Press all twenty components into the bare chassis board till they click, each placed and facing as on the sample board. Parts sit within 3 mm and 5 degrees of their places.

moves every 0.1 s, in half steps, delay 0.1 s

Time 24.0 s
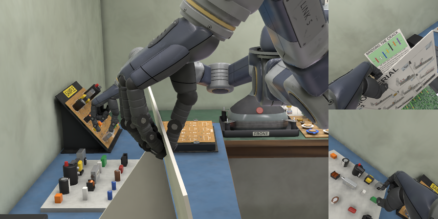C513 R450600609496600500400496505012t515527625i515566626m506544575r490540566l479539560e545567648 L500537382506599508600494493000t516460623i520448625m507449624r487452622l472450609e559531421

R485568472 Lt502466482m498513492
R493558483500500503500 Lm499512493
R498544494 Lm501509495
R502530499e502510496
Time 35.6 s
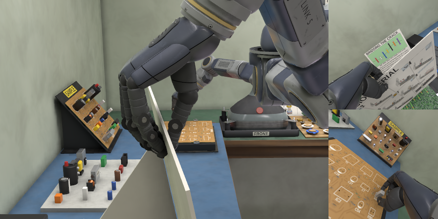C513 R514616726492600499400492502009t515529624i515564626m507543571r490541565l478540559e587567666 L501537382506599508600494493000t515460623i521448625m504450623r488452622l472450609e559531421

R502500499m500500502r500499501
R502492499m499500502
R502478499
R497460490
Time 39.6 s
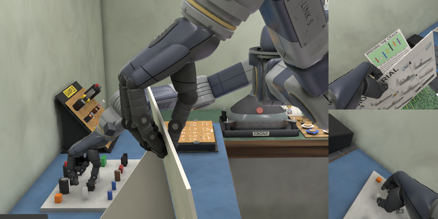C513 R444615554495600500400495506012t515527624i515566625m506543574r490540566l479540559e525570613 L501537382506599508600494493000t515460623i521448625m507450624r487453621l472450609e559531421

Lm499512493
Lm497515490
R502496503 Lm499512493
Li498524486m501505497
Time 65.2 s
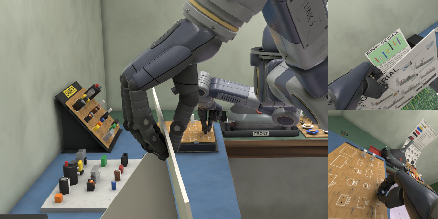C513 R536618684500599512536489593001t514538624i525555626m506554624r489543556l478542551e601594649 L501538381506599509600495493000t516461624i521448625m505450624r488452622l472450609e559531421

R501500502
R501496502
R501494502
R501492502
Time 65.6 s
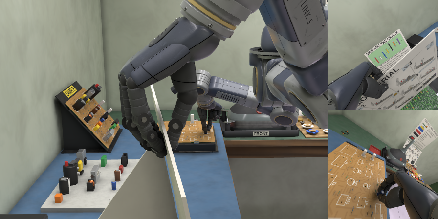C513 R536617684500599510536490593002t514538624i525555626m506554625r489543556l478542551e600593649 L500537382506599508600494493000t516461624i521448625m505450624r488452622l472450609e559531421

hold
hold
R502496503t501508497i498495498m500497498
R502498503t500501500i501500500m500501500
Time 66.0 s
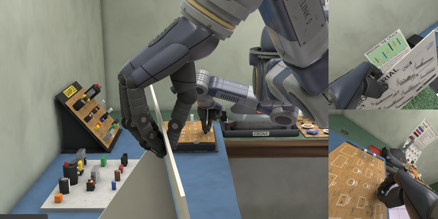C513 R536617684500599510536490593002t514537624i525555626m506554625r489543556l478542551e600593649 L500537382506599508600494493000t516461624i521448625m505450624r488452622l472450609e559531421

Rt500499500i500502500m500502500
R501500502t500498500i500503500m500503500
Rt500497500i500504500m500504500
Rt501493499i500509499m500508500r500499502l500499501
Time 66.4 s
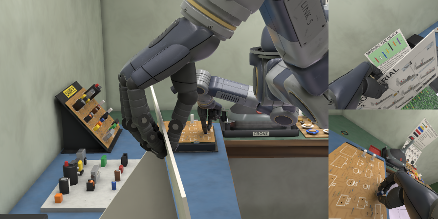C513 R536617684500599511536490593008t513535624i525559626m506558625r489543556l478542551e600593649 L501537382506599508600494493000t516461624i521448625m505450624r488452622l472450609e559531421

Rt501494500i499507500m500508501r500498506l501497503
Rt501496500i499504499m500505500r500499504l500499504
Ri499500500m500501500r500499503l500499503 Lm500510494r501505498
Rt501500500r500499505l501499505
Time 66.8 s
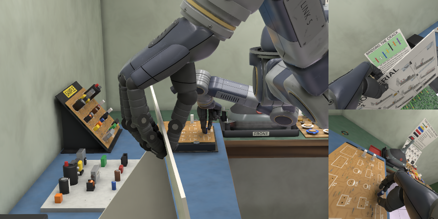C513 R535617684500599511536490593020t514529624i524565625m506565625r490541560l478540554e600593649 L500537382506599508600494493000t516461624i521448625m506450624r488452622l472450609e559531421

R504502502
Rr500500504l501500504 Li497523487m498512493r500503498
Lm498513492r500502499
hold
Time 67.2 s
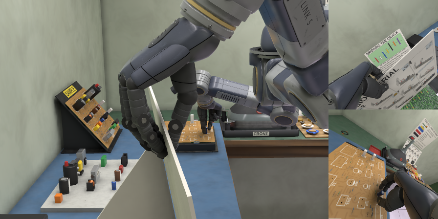C513 R536618684500599510536490593020t515529624i524564626m506564625r490540566l479539559e600593649 L500537382506599508600494493000t516461624i522448625m505451624r488453622l472450609e559531421

Li497523487m500509495r501503498
R503500500 Lm501507496
R503492500
R503478500 Lm500509495r500504498
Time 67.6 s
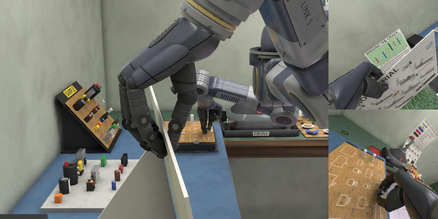C513 R536617684500599510536490593020t515529624i524564626m506564625r490540566l479539560e600593649 L500537382506599508600494493000t516461624i521448625m505450624r488452622l472450609e559531421

R497464492500496500500
R488458479500490500500e498448543
R486458470500488500500t500499500i500501500m500501500e507404571
R481458452500480500500t500498500i500502500m500502500e499396567
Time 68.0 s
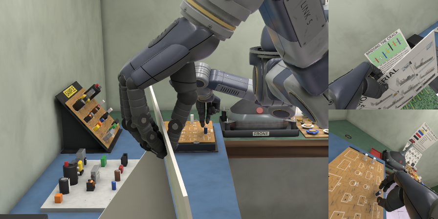C513 R533608680499599511530490595020t515529624i524565626m506565625r490540566l479539560e600582658 L500537382506599508600494493000t516461624i521448625m504450624r487452622l472450609e559531421

R466460421497466500500e475408552
R454468398496458498500e452428536
R448478389497454500500e435450519
R445486387497452500500e427450515
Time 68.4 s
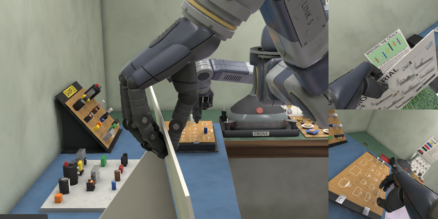C513 R523601660497599510501490599024t515527624i524566626m506566625r490540566l479539560e591566667 L501537382506599508600494493000t516461624i521448625m504450624r487452622l472450609e559531421

R446494386497452500500e416430513
R449498387497452500500e405410504
R451502385496452498500e398402491
R451504385496452498500e393404473
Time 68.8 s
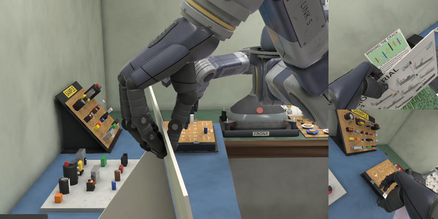C513 R511601634495600507465491593024t515527624i524566626m506566625r490540566l479539560e570548667 L500537382506599508600494493000t516461624i521448625m504450624r487452622l472450609e559531421

R449506384497454500500e397442463
R451508385497452500500e409484454
R452510387497452500500e418502450
R453514386499452498500e422508442
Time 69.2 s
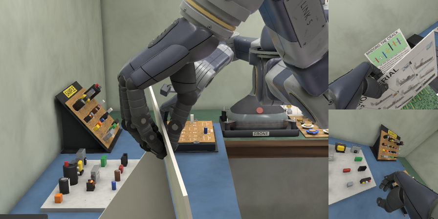C513 R500603609494600505435493575024t515527624i524566626m506566625r490540566l479539560e549541658 L500537382506599508600494493000t516461624i521448625m504450624r487452622l472450609e559531421

R453516386499452498500e428510441
R455518385497452500500e437512439
R455520385498452501500e444524439
R457522388500454500500e451528442
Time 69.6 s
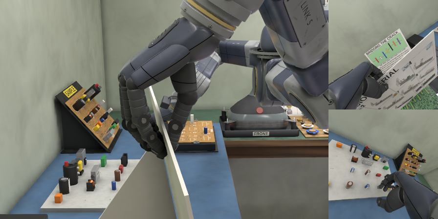C513 R489607583495600503412494547024t515527624i524566626m506566625r490540566l479539560e534544644 L500537382506599508600494493000t516461624i521448625m504450624r487452622l472450609e559531421

R461524393500456500500e456522438
R466526404498460501500e464514442
R469526419498466501500e472514451
R475526434497472500500e480516458
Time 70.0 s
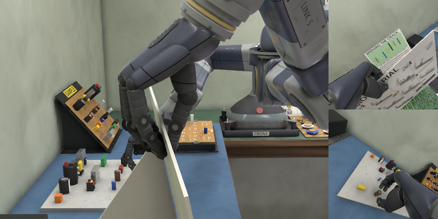C513 R481613561495600502402495519024t515527624i524566626m506566625r490540566l479539560e526548632 L500537382506599508600494493000t516461624i521448625m504450624r487452622l472450609e559531421

R481526449497478500500e485514464
R487522468498486501500
R493520480498492501500
R499514491
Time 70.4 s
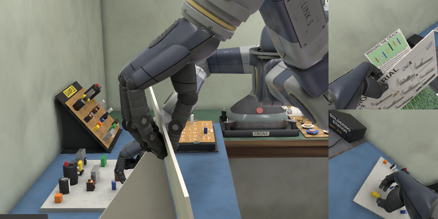C513 R478618552495600500400495507024t515527624i524566626m506566625r490540566l479539560e524550626 L500537382506599508600494493000t516461624i521448625m504450624r487452622l472450609e559531421

hold
hold
hold
hold
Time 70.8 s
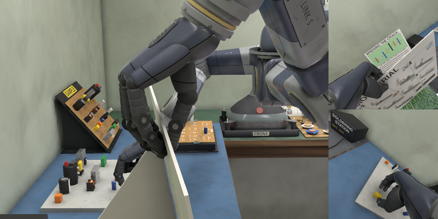C513 R477619552495600500400495506024t515527624i524566626m506566625r490540566l479539560e524551626 L500537382506599508600494493000t516461624i521448625m504450624r487452622l472450609e559531421

R501498502
R500496503
hold
hold
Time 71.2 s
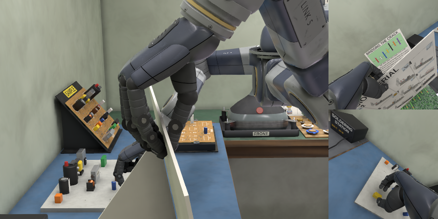C513 R477619552495600500400495506024t515527624i524566626m506566625r490540566l479539560e524551626 L500537382506599508600494493000t516461624i521448625m504450624r487452622l472450609e559531421

R504500502
R506506501501498502500
R506514501
R506518501
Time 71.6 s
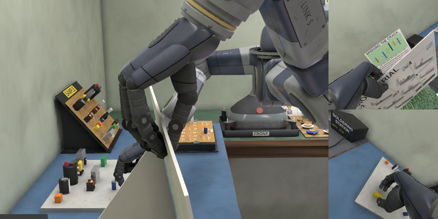C513 R477620552495600501400495505024t515527624i524566626m506566625r490540566l479539560e524552626 L500537382506599508600494493000t516461624i521448625m504450624r487452622l472450609e559531421

R504518502t500504500i500495500m500496500
R503514500t500505500i500494500 Lt501466481m500508495r502505498
Rt500505500i500494500m500495500
R503502500t500504500i500494500m500495500 Lm501507496
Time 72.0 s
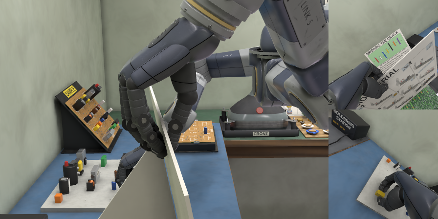C513 R478624552495600501400495505015t515532624i524561626m506562625r490540566l479539560e524554625 L500537382506599508600494493000t515461623i521448625m502450623r488453622l472450609e559531421

Rt500504500i500494500m500495500 Lm502504498r500504498
Rt500504500i500493499m500495500
Rt500499500i499498499m500499500 Lt501466482m501507496
Rt501508497i498495498m500497498r500500499l500500499
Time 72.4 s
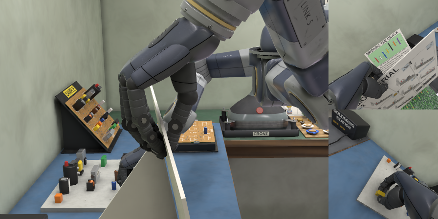C513 R478624552495600501400495506009t515533625i525556626m506558626r490540566l479539560e524554625 L500537382506599508600494493000t515460623i521448625m504450624r488452622l472450609e559531421

Rt502517494i498492497m499494497r500500497l500500497
Rt502522492i498489496m499492496l501500497
Rr500500497
R501496502i497488496m500491496r500500497l501501498
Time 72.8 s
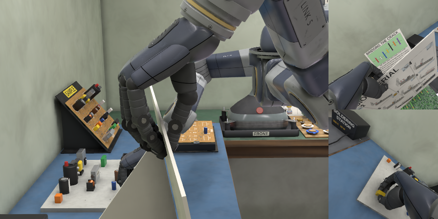C513 R478624552495600501400495505006t515535624i524556626m506558625r490540563l479539557e524554625 L500537382506599508600494493000t515461623i521448625m504450624r487452622l472450609e559531421

R502484503l500500498
R505468507r500500497l500500498e499478506
R508452521r500501497l500500498e505470521
R513442542e516462543
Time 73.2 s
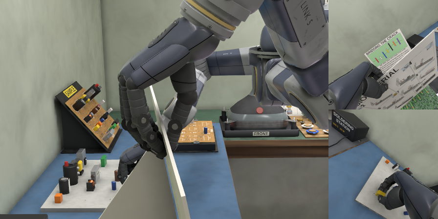C513 R478618554495600500400495506006t514535624i523556626m506557625r490540559l479540554e524550628 L500537382506599508600494493000t515461623i521448625m504450624r487452622l472450609e559531421

R523444570r500501497l500501498e533462567
R532450593e553462588
R538462608e570466595
R539472614r500501499l500501499e586470593
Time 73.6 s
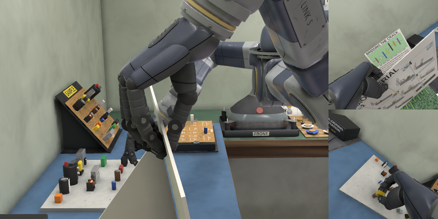C513 R484607572494600500400494505006t514535624i523556626m506557625r490541557l478541552e536542646 L500537382506599508600494493000t515461623i521448625m504450624r487452622l472450609e559531421

R541480616e599474587
R542488618e611472581
R542492618e623476570
R543494616e631476557
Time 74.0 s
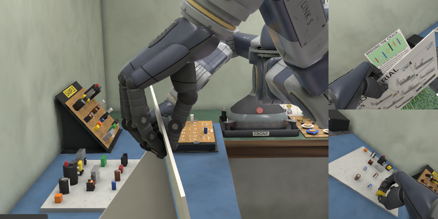C513 R493604598494600500400494505006t514535624i523556626m506557625r490542556l478542551e561536664 L501537382506599508600495493000t515461623i521448625m504450624r487452622l472450609e559531421

R546498617e634470540
R546500617e633464525
R548504616e623464508
R548506616e611458495
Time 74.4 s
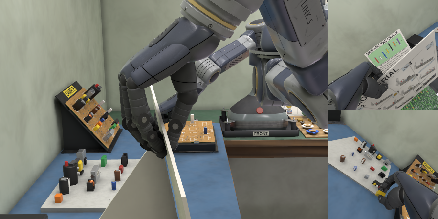C513 R503604623494600500400494505006t514535624i523556626m506557625r490542556l478542551e590529670 L501537382506599508600494493000t515461623i521448625m504450624r487452622l472450609e559531421

R549510615e600454485
R548512613e588474482
R548516608e573486482
R546518600e559496483
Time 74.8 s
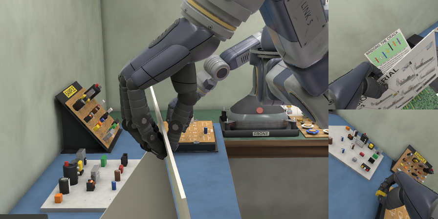C513 R513607648494600500400494506006t514535624i523556626m506557625r490542556l478542551e610523666 L501537382506599508600494493000t515461623i521448625m504450624r487452622l472450609e559531421

R541520589e548512488
R535522573
R528524556
R521526544500498497500
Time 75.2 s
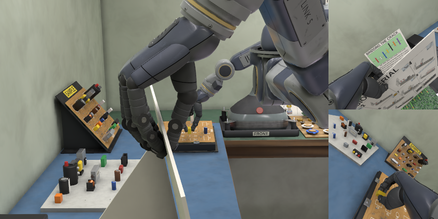C513 R521611664494600500400494506006t514535624i523556626m506557625r490542556l478542551e620528664 L501537382506599508600494493000t515461623i521448625m504450624r487452622l472450609e559531421

R513524525
R507520510
R502512503
R501504502501500502500
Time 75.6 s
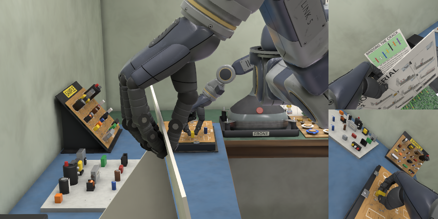C513 R522616668495600500400495505006t514535624i523556626m506557625r490542556l478542551e621533664 L501537382506599508600494493000t515461623i521448625m504450624r487452622l472450609e559531421

Re500496500
hold
hold
hold
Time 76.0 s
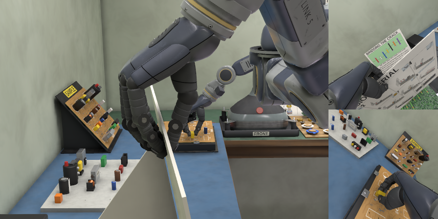C513 R522616667495600501400495505006t514535624i523556626m506557625r490542556l478542551e621533664 L501537382506599508600494493000t515461623i521448625m504450624r487452622l472450609e559531421

hold
R502500503496508498500
R501502504493514497500 Li498524486r501505497
R501504504494510499500
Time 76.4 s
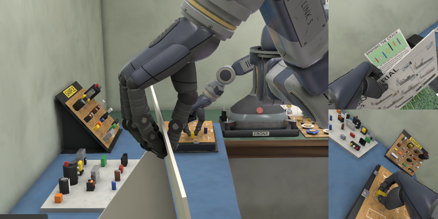C513 R522616668496600498401496511006t514535624i523556626m506557625r490542556l478542551e620531665 L501537382506599508600494493000t515461623i521448625m504450624r487452622l472450609e559531421

R501504502
R503506500
R503506500 Lr502506497
R501506502e494496502
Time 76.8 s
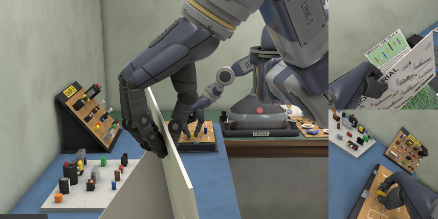C513 R522617668496600497401496512006t514535624i523556626m506557625r490542556l478542551e619532665 L501537382506599508600494493000t515461623i520448625m504450624r488453621l472450609e559531421

R501506502e494494502
R503506500e498502501 Lr500504498
hold
R503506500500500500500
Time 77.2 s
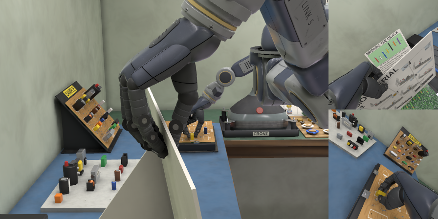C513 R522618668496600498401496512006t514535624i523556626m506557625r490542556l478542551e619532665 L501537382506599508600495493000t515461623i520448625m504450624r488453621l472450609e559531421

Lr501506497
hold
hold
R504510502 Lr501504498
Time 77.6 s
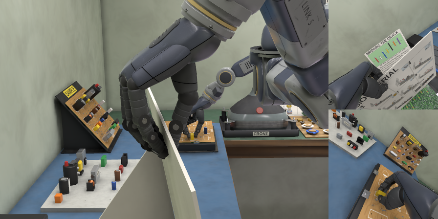C513 R522618668495600498401496512006t514535624i523556626m506557625r490542556l478542551e619531665 L501537382506599508600495493000t515461623i520448625m504450624r487453621l472450609e559531421

R504516502
R503520500
R503524500
R502526503
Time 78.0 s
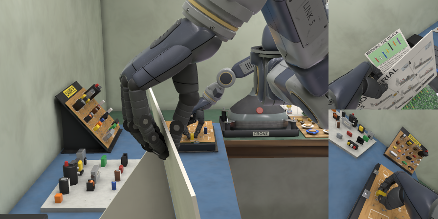C513 R522618668495600498401495512006t514535624i523555626m506557624r490542556l478542551e619532665 L501537381506599509600495493000t515461623i520448625m504450624r487453621l472450609e559531421

R502528503
hold
hold
R504516502
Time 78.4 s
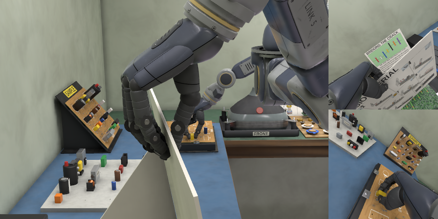C513 R522619668494600498401495512006t514534624i523555626m506556624r490542556l478542551e619533665 L501537381506599509600495493000t515461623i520448625m504450624r487453621l472450609e559531421

R504506502
R504500502
R504496502
R504494502
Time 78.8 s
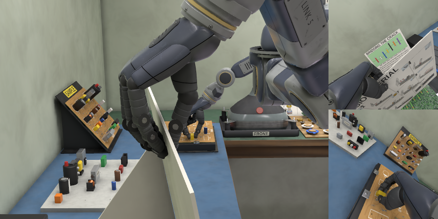C513 R522618668496600498401496512006t514535624i523556626m506557624r490542556l478542551e619532665 L500537382506599508600494493000t515461623i520448625m504450624r487453621l472450609e559531421

R501494502
R501494502
hold
hold
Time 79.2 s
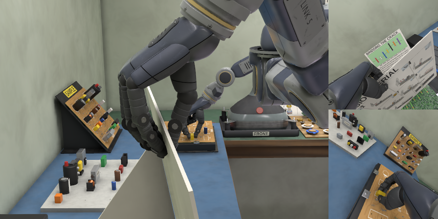C513 R522618668496600498401496512006t515535624i523556626m506557625r490542556l478542551e619532665 L500537382506599508600494493000t515461623i520448625m504450624r487453621l472450609e559531421

Rt501510497i499494498m500495498
R503498500t499500500i500501500m500499500
Rt500499500i500502500m500502500
R504500502t500498500i500503500m500503500
Rt500497500i500504500m500504500e496494501
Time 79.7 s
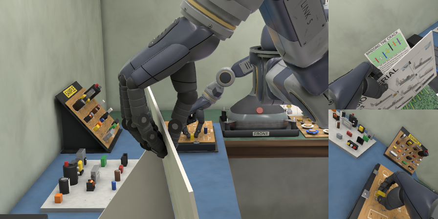C513 R522618668495600498401496512011t514532624i523558626m507559625r490542556l478542551e619532665 L501537382506599508600494493000t515461623i520448625m504450624r487453621l472450609e559531421

R503502500t500496500i500507500m500504500r500499502l500499501
Rt500498500l500499504
Ri500503499r500499506l500499503
Rr500499504l501499505
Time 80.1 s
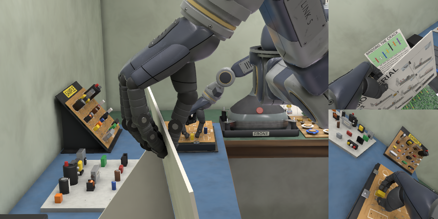C513 R522618668496600498401496512019t514529624i523564626m507563625r490541559l478540554e619531665 L500537382506599508600494493000t515461623i520448625m504450624r487453621l472450609e559531421

Rm500501500
R502500499r500500502l501499504
R502502499t501500500r500500502
Rr500500502
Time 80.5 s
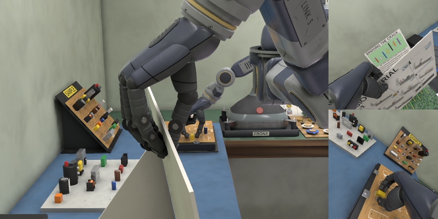C513 R522618668496600498401496512019t515529624i523564625m507564625r490540563l479539559e619531665 L501537382506599508600494493000t515461623i520448625m504450624r487453621l472450609e559531421

R503500500r500500502l500500501
Rr500500502
hold
R503490500
R500476500
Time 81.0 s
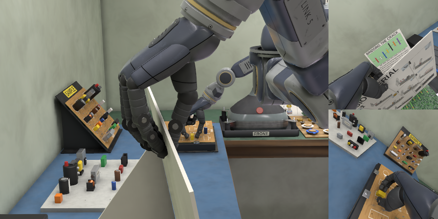C513 R522618668496600498401496512019t515529624i523564625m507564625r490540566l479539560e619531665 L501537382506599508600494493000t515461623i520448625m504450624r487453621l472450609e559531421

R493458490
R480444472
R459442446t500496500i500504500m500504500e462454502
R438450424500498500500e445480512
